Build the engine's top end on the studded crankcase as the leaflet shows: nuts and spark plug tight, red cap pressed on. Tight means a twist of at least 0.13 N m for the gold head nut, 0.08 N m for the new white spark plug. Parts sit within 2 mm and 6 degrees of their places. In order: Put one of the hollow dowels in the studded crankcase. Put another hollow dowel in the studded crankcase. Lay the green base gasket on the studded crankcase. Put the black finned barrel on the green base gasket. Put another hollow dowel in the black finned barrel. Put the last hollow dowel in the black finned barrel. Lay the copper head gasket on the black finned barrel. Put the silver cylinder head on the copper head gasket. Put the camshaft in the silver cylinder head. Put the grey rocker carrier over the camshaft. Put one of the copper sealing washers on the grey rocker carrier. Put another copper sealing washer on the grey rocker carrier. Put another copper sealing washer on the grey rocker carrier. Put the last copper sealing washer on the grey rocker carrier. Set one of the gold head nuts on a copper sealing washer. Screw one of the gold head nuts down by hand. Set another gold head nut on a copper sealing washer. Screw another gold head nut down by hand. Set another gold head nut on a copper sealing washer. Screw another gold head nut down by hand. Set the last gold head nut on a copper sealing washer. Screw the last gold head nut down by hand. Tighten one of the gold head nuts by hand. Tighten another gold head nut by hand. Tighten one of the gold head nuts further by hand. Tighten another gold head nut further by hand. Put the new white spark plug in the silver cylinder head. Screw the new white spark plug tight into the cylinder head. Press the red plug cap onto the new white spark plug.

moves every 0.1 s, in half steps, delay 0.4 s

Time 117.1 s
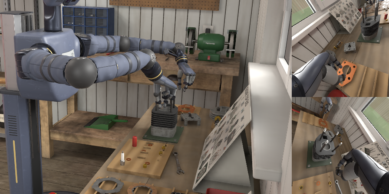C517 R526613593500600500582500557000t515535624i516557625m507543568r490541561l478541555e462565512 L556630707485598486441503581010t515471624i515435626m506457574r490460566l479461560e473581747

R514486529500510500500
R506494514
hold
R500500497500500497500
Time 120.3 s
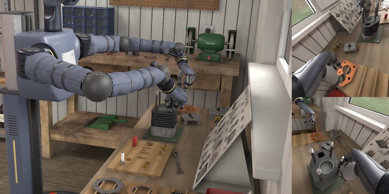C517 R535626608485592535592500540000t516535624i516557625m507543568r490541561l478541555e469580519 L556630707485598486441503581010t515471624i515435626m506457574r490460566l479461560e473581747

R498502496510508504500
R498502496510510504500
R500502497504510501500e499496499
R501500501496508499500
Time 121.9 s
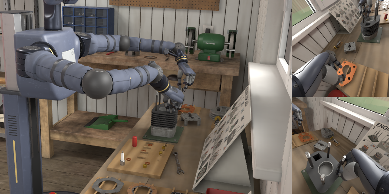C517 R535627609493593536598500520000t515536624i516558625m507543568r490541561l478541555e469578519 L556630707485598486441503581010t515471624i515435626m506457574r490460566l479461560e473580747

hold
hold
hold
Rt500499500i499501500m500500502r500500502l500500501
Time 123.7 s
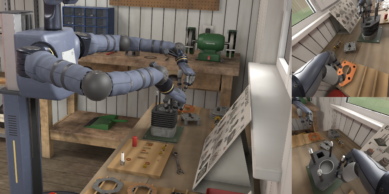C517 R535627608485592537593500538009t515530624i515565625m507544574r490540566l478539559e468580519 L556631707485598486441503581010t515471624i515435626m506457574r490460566l479461560e473580747

hold
Rt499504500i500496500
hold
Rt500504500i501495500
Rt500504500i500495500
Ri500495500
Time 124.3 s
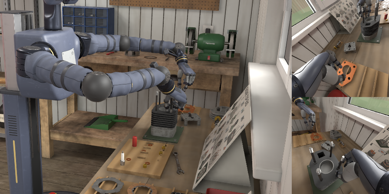C517 R535627609484591538592500539009t515530624i515565625m507544574r490540566l478539560e468580519 L556631707485598486441503581010t515471624i515435626m506457574r490460566l479461560e473580747

Rt500503500i500495500
Rt500501499i500498499
Rt501504499i501495498m500500498r500501498l501501498
Rm500500497r500500497
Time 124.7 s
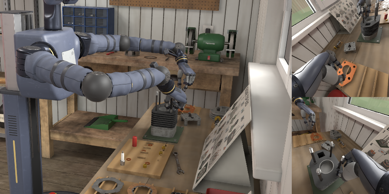C517 R535627609484591538592500539002t515535624i516559626m507544574r490540566l478539560e468580519 L556630707485598486441503581010t515471624i515435626m506457574r490460566l479461560e473580747

Rt501506499i501495499m500500497l501500497
Rm500500497r500500497l500500498
Rm500500497l500500498
Rm500500497r500501498l500501498
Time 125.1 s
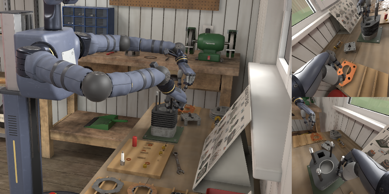C517 R535627609484591538592500539000t515535624i516557625m507544573r490540565l479539559e468580519 L556631707485598486441503581010t515471624i515435626m506457574r490460566l479461560e473580747

hold
hold
R500498500
hold
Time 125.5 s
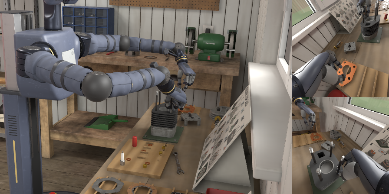C517 R535627609484591538592500539000t515536624i516557626m507544569r490540561l479540555e468580519 L556630707485598486441503581010t515471624i515435626m506457574r490460566l479461560e473580747

R500498500496500499500
R501498501491500498500
R499500504490504496500
R496500504490508496500
R496500502497508497500
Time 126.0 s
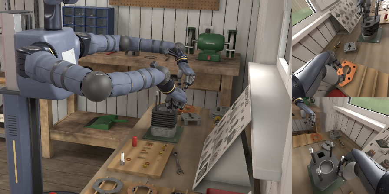C517 R535626608484592537592500539000t515536624i516557626m507544568r490541561l479540555e469580519 L556630707485598486441503581010t515471624i515435626m506457574r490460566l479461560e473580747

R496502499504508501500
R497502494510508504500
R500502494510508504500e492502490
R500502497503510503500
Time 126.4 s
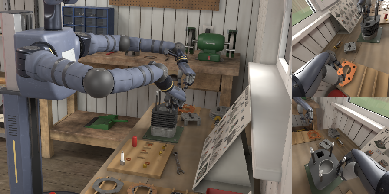C517 R535626609488594532594500535000t515536624i516557626m507544568r490541561l479540555e469578520 L556631707485598486441503581010t515471624i515435626m506457574r490460566l479461560e473580747

R501502501496510499500
R502502504491508498500
R500502503491508498500
R499502501499510499500
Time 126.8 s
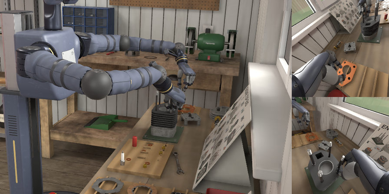C517 R534627608488592538596500529000t515536624i516558626m507544568r490541561l479540555e468578518 L556630707485598486441503581010t515471624i515435626m506457574r490460566l479461560e473580747

R499502499504508501500
R499504499504504501500
hold
R499502499
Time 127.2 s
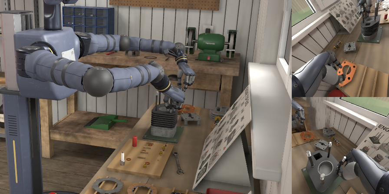C517 R535627609492594535598500522000t515536624i516557626m507544568r490541561l479540555e469577519 L555630707485598486441503581010t515471624i515435626m506457574r490460566l479461560e473580747

hold
Rt501503499i500496499r500501499
Rt500501500i500498500r500500499
Rt500499500i500501500r500499500
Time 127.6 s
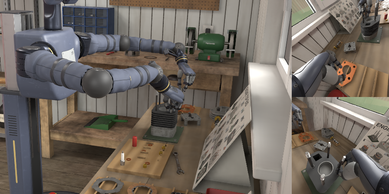C517 R535627608493593537598500520000t515536624i516557626m507544568r490541561l479540555e469577519 L555630707485598486441503581010t515471624i515435626m506457574r490460566l479461560e473580747

Rt500497500i500502500r500500501
Rt500496500i500503499
Rt500495500i500504500
Rt500493500i499506499m500500502r500500502l500500502
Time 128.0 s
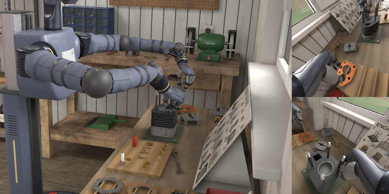C517 R534627608493593536598500520001t515536624i516558626m507544568r490541560l479540555e469578519 L556630707485598486441503581010t515471624i515435626m506457574r490460566l479461560e473580747

Rt500494500i499504500l500498503
Rr500500502l500499504
Rt500499500m500500502r500500502
Rt500501500r500500502
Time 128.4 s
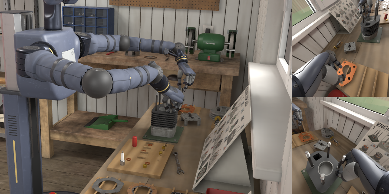C517 R534627608492593536598500520008t515531624i516563626m507544568r490541561l478540555e469578519 L556630707485598486441503581010t515471624i515435626m506457574r490460566l479461560e473580747

Ri500499500m499500502r500500502
Rm499500502l501500501
Rt500501500m500500502r500499501
Rt500501500m500500502
Rm500500502
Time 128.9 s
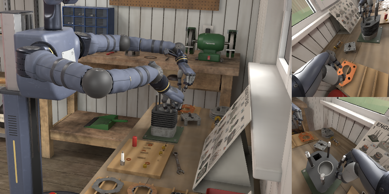C517 R534627608492593536598500520011t515528624i515565626m506544572r490541565l478539559e469578519 L556630707485598486441503581010t515471624i515435626m506457574r490460566l479461560e473580747

R500500500501494501500
R500498500503488500500
R503498500503482500500
R503498500504476501500
R501498501504478501500
R501498499503486500500
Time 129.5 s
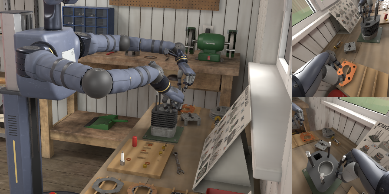C517 R534627609491592537597500524010t515529624i515564626m506543574r490540566l479539560e468578519 L556631707485598486441503581010t515471624i515435626m506457574r490460566l479461560e473580747

hold
R500498500500498500500
hold
R500500500
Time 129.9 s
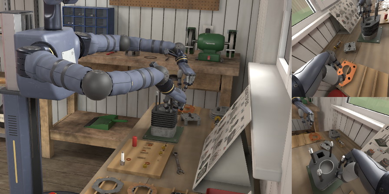C517 R535627609485591538592500539010t515529624i515564626m506543574r490540566l479539560e468580519 L556631707485598486441503581010t515471624i515435626m506457574r490460566l479461560e473580747

Rt500504500i500495500
Ri500494500
Rt500504500i501494500
Rt500504500i501493500
Rt500504500i501494500
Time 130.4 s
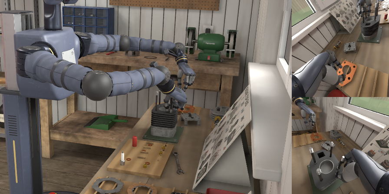C517 R535626609484591537592500540010t515529624i515564626m506543574r490540566l479539560e468580519 L556631707485598486441503581010t515471624i515435626m506457574r490460566l479461560e473580747

Rt500504500
Rt500502499i501494498
Rt500504498i501492497m500500497r500501498l500500498
Ri501493497r500500497
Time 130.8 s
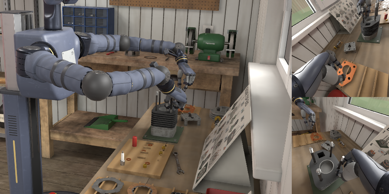C517 R535626609484591537592500540002t515534624i516557626m506544574r490540566l479539560e468580519 L556631707485598486441503581010t515471624i515435626m506457574r490460566l479461560e473580747

Rt501505499m500500497l500500497
Rm500500497r500500497
Rm500500497l500500498
hold
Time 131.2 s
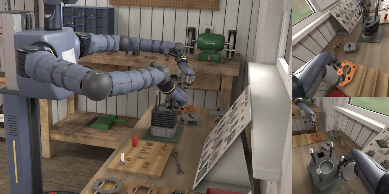C517 R535626609484591537592500539000t515534624i516556626m506544573r490540565l479539559e468580519 L556631707485598486441503581010t515471624i515435626m506457574r490460566l479461560e473580747

Rm500500498r500501498l500501498
hold
hold
hold
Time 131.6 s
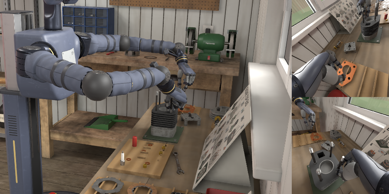C517 R535626609484591537592500540000t515535624i516556626m506544568r490541560l478540555e468580519 L556631707485598486441503581010t515471624i515435626m506457574r490460566l479461560e473580747

R499500499
R497500497
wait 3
R499498499
R500498500496500499500
R500498500491500498500
R499500501490504496500e506478505
R496500504490508496500
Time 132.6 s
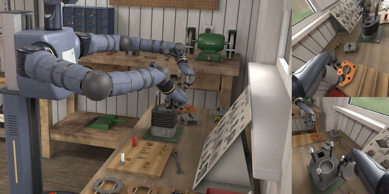C517 R535626608484591537592500539000t515535624i516557626m506544568r490541560l478540554e468580519 L556631707485598486441503581010t515471624i515435626m506457574r490460566l479461560e473580747

R494500503496508499500
R494502497504508501500
R495502493510508504500
R498502493512510505500
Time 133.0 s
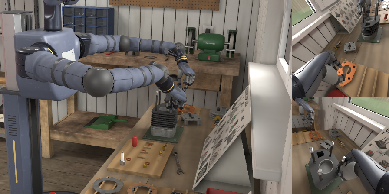C517 R535626609488594531593500537000t515535624i516556626m506544568r490541560l478540554e470576520 L556631707485598486441503581010t515471624i515435626m506457574r490460566l479461560e473581747

R501504496504510501500
R501502499496508499500
R500502503491508498500
R499502504493510499500
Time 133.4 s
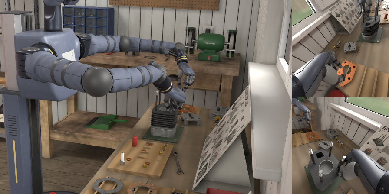C517 R534627608488592537595500530000t515536624i516557626m506544568r490541560l478540554e468577518 L556631707485598486441503581010t515471624i515435626m506457574r490460566l479461560e473581747

R497502500500510500500
R497504497504508501500
R497504497504504501500
hold
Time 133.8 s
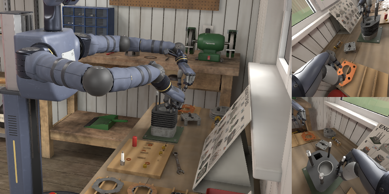C517 R535627609492594534597500524000t515535624i516556626m506544568r490541560l478540554e469576520 L556630707485598486441503581010t515471624i515435626m506457574r490460566l479461560e473581747

hold
R500500500
hold
hold
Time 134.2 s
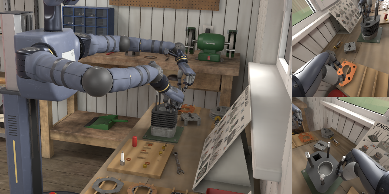C517 R535627608493593537598500520000t515535624i516556626m506544568r490541560l478540554e469577519 L556631707485598486441503581010t515471624i515435626m506457574r490460566l479461560e473581747

hold
R500500500
hold
hold
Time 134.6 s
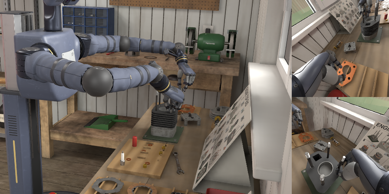C517 R535627608492593537598500520000t515535624i516556626m506544568r490541560l478540554e469576519 L556631707485598486441503581010t515471624i515435626m506457574r490460566l479461560e473581747

hold
Rt500503499i500496499
Rt500501500i500499500
Rt500499500i500501500
Rt500498500i500502500
Rt500496500i500503500
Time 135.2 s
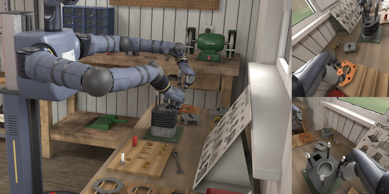C517 R535627609492593537598500520000t515535624i516556626m506544568r490541560l478540554e469576519 L556630707485598486441503581010t515471624i515435626m506457574r490460566l479461560e473581747

Rt500495500i499505500
Ri499507499m500500502r500500502l500500502
Rt500498500i499505499m500500505r500500503
Rm500500505r499500503l500500503
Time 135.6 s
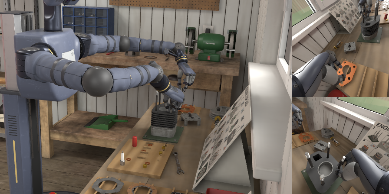C517 R535627609492593537598500520004t515533624i516558626m506544568r490541560l478540554e469577519 L556630707485598486441503581010t515471624i515435626m506457574r490460566l479461560e473581747

Rm500499503
Rm500500502r500500502l500500502
Rr500500502
Rr500500502
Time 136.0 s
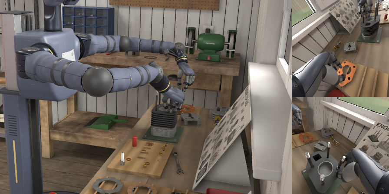C517 R535627609492593537598500520010t515529624i515564625m506544572r490541562l478540557e469577519 L556630707485598486441503581010t515471624i515435626m506457574r490460566l479461560e473581747

Rm500500501l500499501
Rr500499501
hold
R497498500l501500500
R496498499l501500500
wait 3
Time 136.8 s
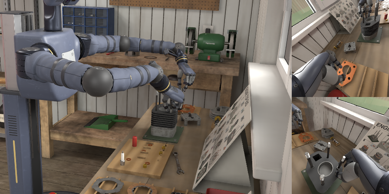C517 R535627609492593537598500520010t515529624i515565625m506543574r490540566l478539559e469576519 L556631707485598486441503581010t515471624i515435626m506457574r490460566l479461560e473581747

hold
hold
R501500501
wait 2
Rt500501500
Rt500505500i500496500
Rt500505500
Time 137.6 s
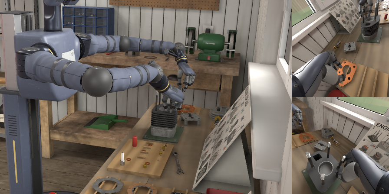C517 R534627609492593537598500520010t515529624i515565625m506543574r490540566l479539559e469576519 L556630707485598486441503581010t515471624i515435626m506457574r490460566l479461560e473581747

Rt500505500i500496500
Rt500505500i500496500
Rt500505500i500496500
Rt500505500i501496500
Rt500501500i500499500
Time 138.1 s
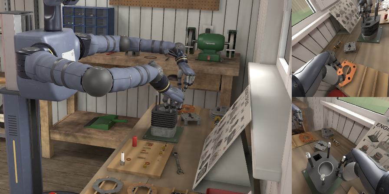C517 R534627609492593537598500520004t515534625i515561625m506543574r490540566l479539559e469576519 L556630707485598486441503581010t515471624i515435626m506457574r490460566l479461560e473581747

Rt501505498i501495498m500500499r500500499l500500499
Rm500500497r500500497l500500497
Rt501507498i501494498
Rt500507498m500500497r500500497
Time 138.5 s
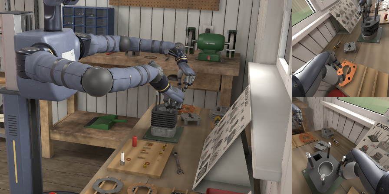C517 R534627609492593537598500520000t515536625i516559626m506543574r490540566l479539559e469576519 L556630707485598486441503581010t515471624i515435626m506457574r490460566l479461560e473581747

Rm500500497r500501497l501501498
Rm500500497
hold
hold
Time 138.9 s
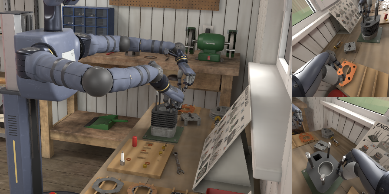C517 R534627609492593537598500520000t515537625i516558625m506543571r490540563l478539557e469576519 L556630707485598486441503581010t515471624i515435626m506457574r490460566l479461560e473581747

hold
R499498501
R499498501497500500500
R500498503494500497500
R500500503
R501502501503500500500
